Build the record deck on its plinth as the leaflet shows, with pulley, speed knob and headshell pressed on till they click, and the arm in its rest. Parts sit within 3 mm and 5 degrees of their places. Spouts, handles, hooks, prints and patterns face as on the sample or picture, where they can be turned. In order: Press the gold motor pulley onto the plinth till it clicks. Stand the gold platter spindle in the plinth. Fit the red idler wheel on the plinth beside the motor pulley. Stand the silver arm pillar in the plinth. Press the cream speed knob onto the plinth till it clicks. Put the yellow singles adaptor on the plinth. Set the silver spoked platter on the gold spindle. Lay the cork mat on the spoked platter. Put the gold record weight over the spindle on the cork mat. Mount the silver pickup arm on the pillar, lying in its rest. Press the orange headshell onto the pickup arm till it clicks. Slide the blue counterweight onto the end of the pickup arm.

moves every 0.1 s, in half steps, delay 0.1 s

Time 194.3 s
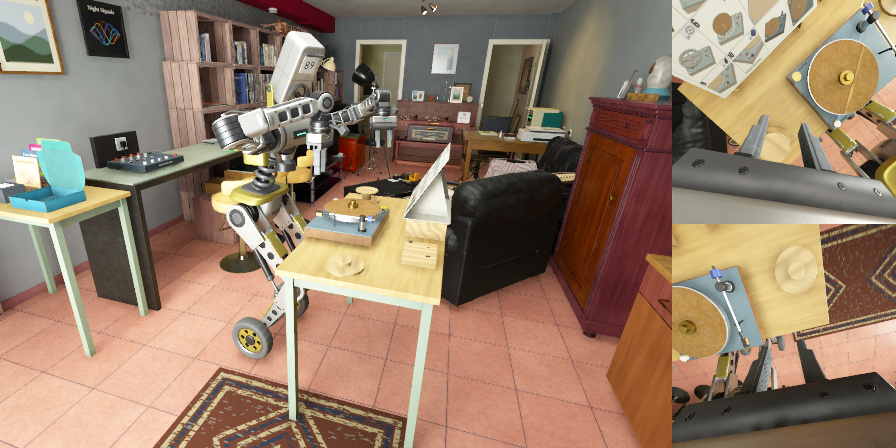C522 R488571543498600501467501405036e428536509 L555569659507597475404500472042e526542736

hold
hold
hold
hold
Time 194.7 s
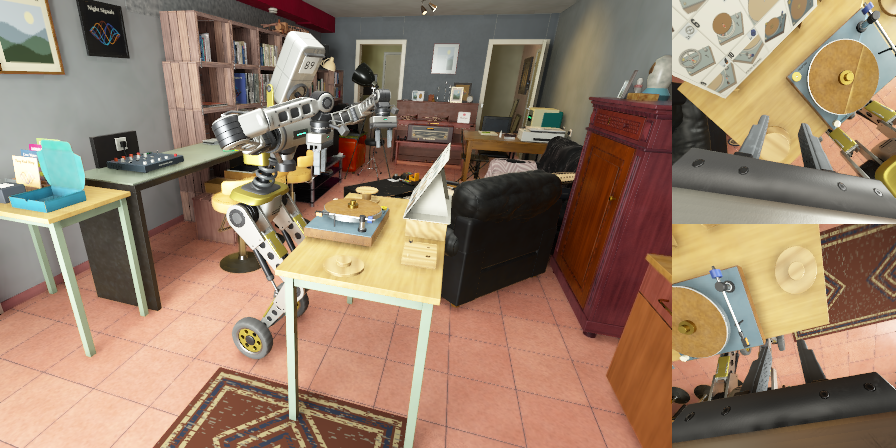C522 R488571543498600501467501405036e428536509 L555569659507597475404500472042e526542736

done
